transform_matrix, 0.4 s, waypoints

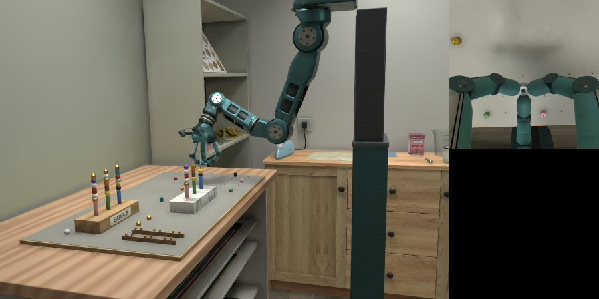R 475 24 86, 0 -1 -100, -53 -85 1, 12, tips 0 -15 136, 12 7 136, -12 7 135. Base. Camera -104 1545 405, 31 -94 -16, -95 -31 -3
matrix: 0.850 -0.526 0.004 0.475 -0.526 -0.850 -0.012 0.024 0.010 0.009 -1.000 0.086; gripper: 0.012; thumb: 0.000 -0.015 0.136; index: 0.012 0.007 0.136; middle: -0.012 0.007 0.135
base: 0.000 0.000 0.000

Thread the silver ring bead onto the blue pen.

matrix: 0.851 -0.526 0.002 0.451 -0.526 -0.851 -0.004 0.107 0.004 0.002 -1.000 0.130; gripper: 0.000; thumb: 0.000 -0.011 0.133; index: 0.007 0.004 0.132; middle: -0.008 0.004 0.132
